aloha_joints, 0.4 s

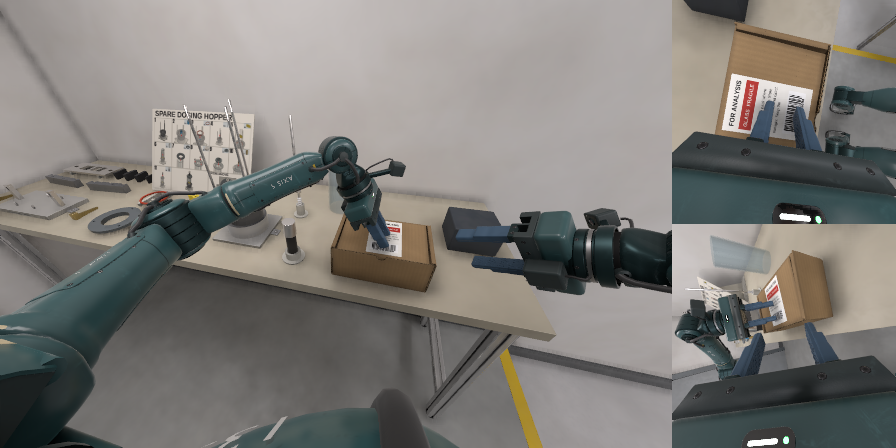R joints 62 74 -55 133 -95 44 74, 430 -146 167, 51 67 -54, 0 -62 -78, 57. L joints 76 24 -66 86 -89 80 -34, 509 -2 103, 2 -51 -86, -100 4 -4, 28. Torso joints 245. Base. Head 13 37. Camera 114 19 427, 78 17 -60, 22 -98 0
[1.332, 0.414, -1.155, 1.505, -1.558, 1.403, -0.598, 0.26, 1.078, 1.286, -0.957, 2.319, -1.662, 0.760, 1.290, 0.52, 0.245, 0.000, 0.000, 0.000, 0.219, 0.649]

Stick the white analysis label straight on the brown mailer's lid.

[1.329, 0.409, -1.159, 1.497, -1.557, 1.406, -0.601, 0.25, 1.102, 1.343, -0.919, 2.280, -1.471, 0.832, 0.983, 0.52, 0.245, 0.000, 0.000, 0.000, 0.217, 0.649]
